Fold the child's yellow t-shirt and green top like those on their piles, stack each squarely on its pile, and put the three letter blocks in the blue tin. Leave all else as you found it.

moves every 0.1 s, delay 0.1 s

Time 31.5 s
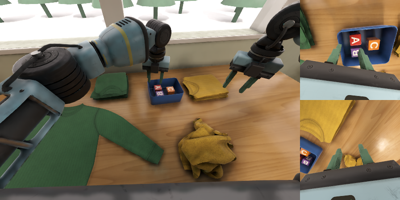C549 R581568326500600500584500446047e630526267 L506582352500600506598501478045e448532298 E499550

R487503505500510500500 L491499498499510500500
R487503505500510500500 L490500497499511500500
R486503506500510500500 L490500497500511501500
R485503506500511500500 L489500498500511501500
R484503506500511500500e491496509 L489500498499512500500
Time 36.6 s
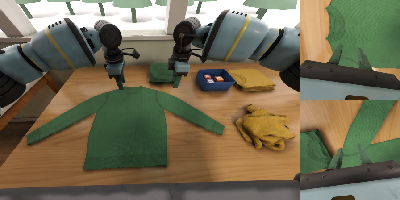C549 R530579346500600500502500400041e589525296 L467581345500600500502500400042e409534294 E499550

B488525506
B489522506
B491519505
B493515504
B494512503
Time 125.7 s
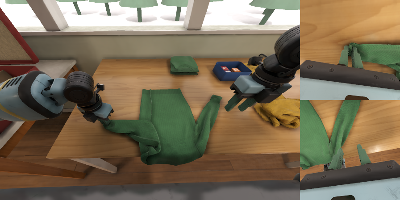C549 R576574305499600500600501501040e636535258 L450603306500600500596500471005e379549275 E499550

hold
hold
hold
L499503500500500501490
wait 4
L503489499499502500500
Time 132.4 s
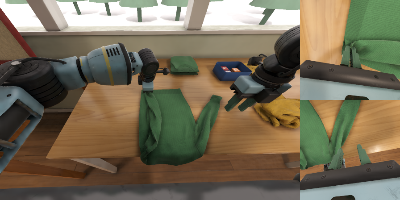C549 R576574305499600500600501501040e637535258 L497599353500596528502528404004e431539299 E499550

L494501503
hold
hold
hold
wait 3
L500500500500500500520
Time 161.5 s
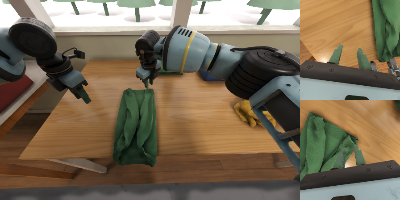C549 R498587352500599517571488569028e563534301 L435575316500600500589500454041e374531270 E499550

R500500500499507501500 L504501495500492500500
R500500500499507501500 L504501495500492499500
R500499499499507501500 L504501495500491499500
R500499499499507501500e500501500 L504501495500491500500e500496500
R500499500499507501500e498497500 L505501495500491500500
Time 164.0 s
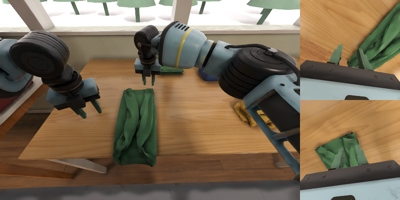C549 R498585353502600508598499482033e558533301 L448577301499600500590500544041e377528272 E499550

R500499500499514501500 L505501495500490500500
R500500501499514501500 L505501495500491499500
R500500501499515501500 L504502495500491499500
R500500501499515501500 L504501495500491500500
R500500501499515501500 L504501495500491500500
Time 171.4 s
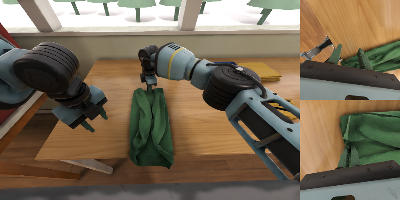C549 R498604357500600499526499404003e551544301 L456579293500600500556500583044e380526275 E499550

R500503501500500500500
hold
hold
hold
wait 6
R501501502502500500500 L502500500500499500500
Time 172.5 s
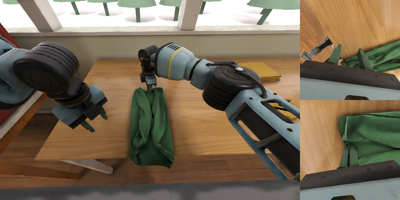C549 R498604357500600500527500404003e551544301 L456579293500600500556500583044e380526275 E499550

R501498505504500500500 L503500500
R501498507506500501500 L504500500500498500500
R501499508507500501500 L505500500500497500500
R501499509507500500500 L506500500500497500500
R500499510507500500500 L506500500500498500500
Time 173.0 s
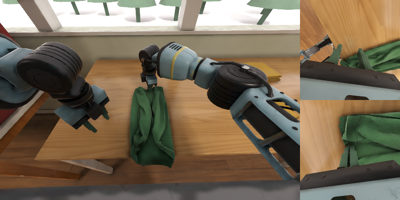C549 R498603360499599510527510404003e555543301 L458579292500600500552500585044e382526277 E499550

R500499512508500500500 L506500499500498500500
R500500513508500500500 L506500499500497500500
R500500514509500501500 L506500500500497500500
R500500515510500500500 L506501500500497500500
R500499516510500500500 L506501499500498500500
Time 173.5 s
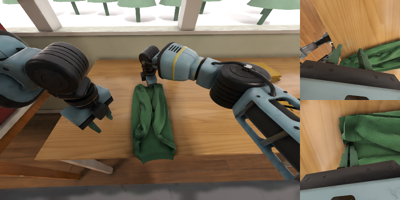C549 R499603368499597526526525407003e556542301 L461579292500600500548500588044e385525279 E499550

R499499517510499500500 L505500499500498500500
R499499518511500500500 L504500500500498500500
R499499518510500500500 L504500500500498500500
R499499512507500500500
hold
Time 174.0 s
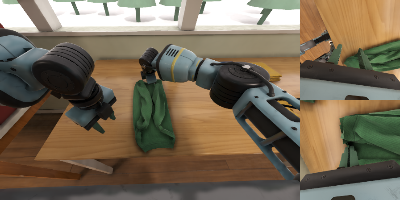C549 R498602376499591541527540412003e556542301 L464579292500600500545500589044e387525281 E499550

hold
hold
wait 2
L523501497
L545502493
L552504492e548494527
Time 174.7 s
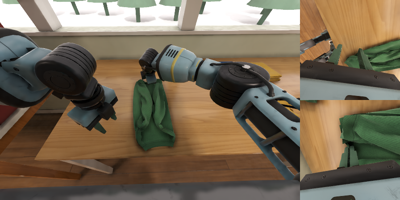C549 R498602376499590543527541413003e556542301 L471580291500600500545500589044e396524287 E499550

L547505492e547493521
L542507492
L539508493
R500501500 L535510495
L529510496
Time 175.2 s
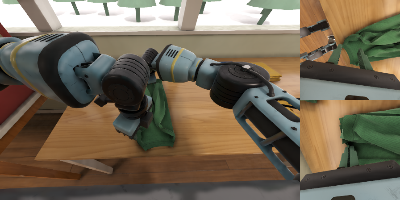C549 R498602376499590543527541413003e556542301 L494583286500600500545500589044e420524296 E499550

L523511496
L518512496
L514513497
L511516498
L508519499
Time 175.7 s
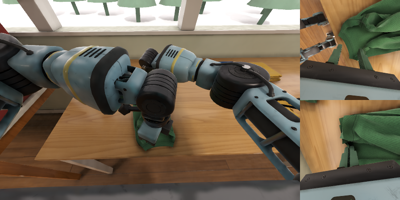C549 R498602376499590543527541413003e556542301 L505590284500600500545500589044e430528298 E499550

L507521499
L505524499
L503524499e506509501
L501515499e501505501
hold
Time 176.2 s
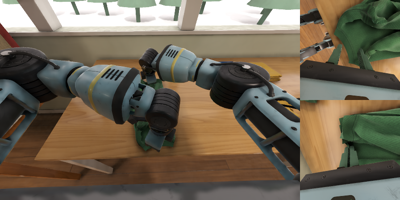C549 R498602376499590543527541413003e556543301 L508602284500600500545500589044e433533299 E499550

hold
L500499501
hold
L500501500
L500503500
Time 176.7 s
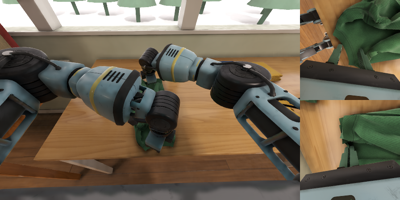C549 R498601376499590543527541413003e556542301 L508601284500600500545500589044e433533299 E499550

L500503500
L500503500
L500503500
L500502500500500500492
L501501502
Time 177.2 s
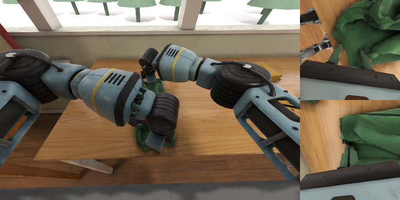C549 R498601376499590543527541413003e556542301 L508603284500600500545500589036e433534299 E499550

L502502503500500500490
L502502504
L502502503500500500490
L502503504500500500490
L502503503500500500491
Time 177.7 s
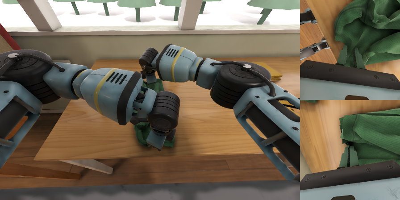C549 R498601376499590543527541413003e556542301 L509603286500600500545500589016e434534299 E499550

L502502504
L501503503499500500495
L502503504
L502503504
hold
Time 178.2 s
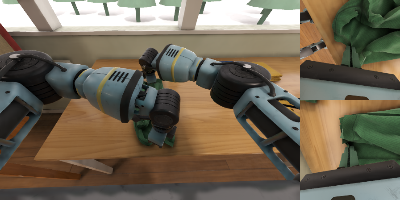C549 R498601376499590543527541413003e556542301 L510603288500600500545500589002e435535299 E499550

hold
hold
R500500501 L500498500
R501499502499500501500 L499495499
R504499502499502502500 L496496499500503500500
R509500501498505502500 L491498499500506500500
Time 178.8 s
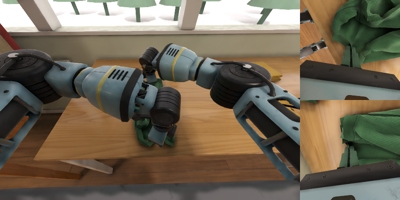C549 R499601376498591542525541412003e556542301 L510602288500600500546500589002e434534299 E499550

R513501501497507503500 L486499499500508500500
R515500501496509503500 L483500499500510501500
R518500500496510504500 L481500500500511501500e483497498
R519500499496510504500 L480500501500512500500e479497497
R519500498495510504500 L480500501500512500500e480496496
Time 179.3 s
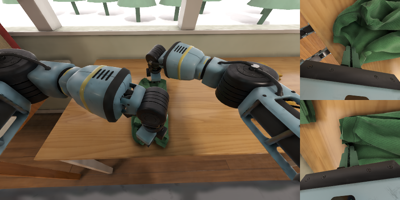C549 R507601377499593536509536407003e560542301 L501602288500600500560500580002e427533298 E499550

R518501498495510503500 L480500502499512501500
R518501497495511503500 L480500504500512500500
R518501495495511503500 L480501504500512500500
R518499495496511503500 L481500505500512500500
R518499494496511503500 L481500506500512501500
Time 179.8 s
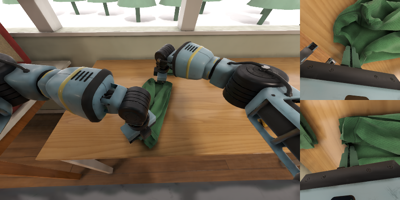C549 R516603375499596528488528405003e567543301 L491603290500600500577500564002e416534296 E499550

R517500493495511503500 L481500507500512501500
R517500492495510503500 L481500508500512500500
R517500491495510502500 L482500509500512500500
R516500491495511502500 L483500509500512500500
R516500490495511502500 L483500510500512500500
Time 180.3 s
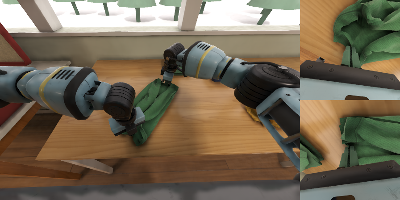C549 R526603371499598520468518407003e575543301 L480603294500600500590500544002e405534293 E499550

R515500488496511502500 L483500511500512500500
R514500488496511501500 L484500512500511501500
R515500488495511501500 L484500513500511501500
R514500487495511501500 L485500514500512500500
R512501486495511501500 L486500514500512500500
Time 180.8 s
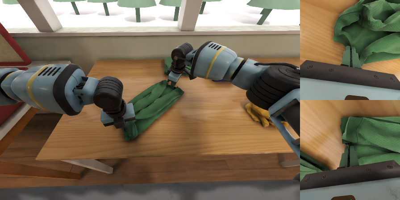C549 R535603364499599511446509416003e585543299 L471603302500600500598500521002e396534288 E499550

R512500485495511501500 L486500514500512500500e492498495
R512500485495511500500 L487500515500512500500e494498496
R511500484495511500500 L488499516500512500500e494498496
R510499484496511500500 L489499516500512500500
R509501483497511500500 L490501516500512501500
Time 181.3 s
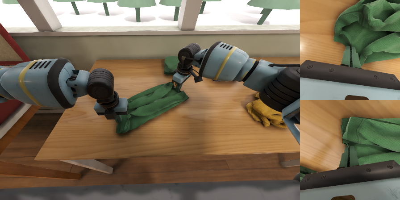C549 R541602355500600502430502429003e593542296 L464602310500600500600500498002e392533285 E499550

R508501483498511500500 L490501517501512501500
R507500483499511500500 L491500518501512500500
R506500482499511500500 L492500518500511500500
R506500481499511500500 L493500518500511500500
R505500481500511500500 L494500519500512500500
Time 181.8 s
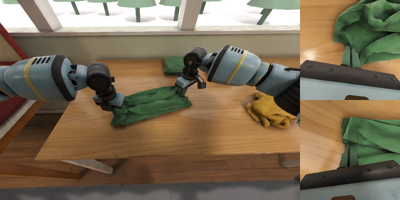C549 R545602345500600501416500445003e602543292 L459602320500600500597500476002e391534285 E499550

R504500481500511500500 L494500519500512500500
R503500482499511500500 L495500518500512500500
R502500484499510500500 L497500516501510501500
R501500487500508500500 L498500513501508501500
R500500490500506500500e505496497 L499499510500506500500
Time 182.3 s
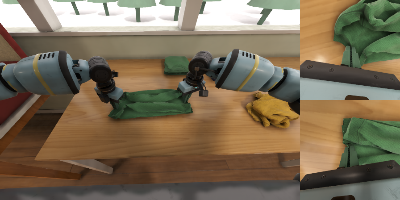C549 R546602336500600501407500462003e608543289 L457603329499600500590501457002e394535287 E499550

R500500493500504500500 L499499508500505500500
hold
R501500499 L500501501
hold
hold
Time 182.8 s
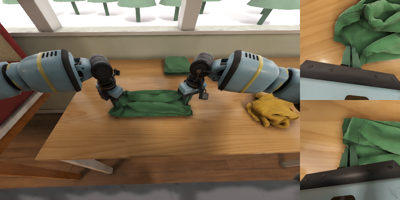C549 R546602334500600501406500465003e609542288 L457603331500600500588501453002e394535287 E499550

hold
R500500494499503500500 L499499504500503499500
R499500489499506500500 L499497509500506499500
R499500485499508500500 L500498513500508500500e507496504
R499500483500510500500 L501500516500510500500
R498500482500511500500 L501500519500512500500
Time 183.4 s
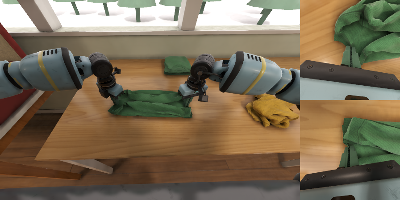C549 R546602329500600500403500475003e611542286 L457602335500600500583500444002e397535289 E499550

R496500482499511500500 L501499519500512500500
R495500481499511500500 L503500519501512501500
R495500481500511500500 L504500519502512501500
R494500482500511500500 L505500519503512501500
R493500482500511500500 L505500518504512500500
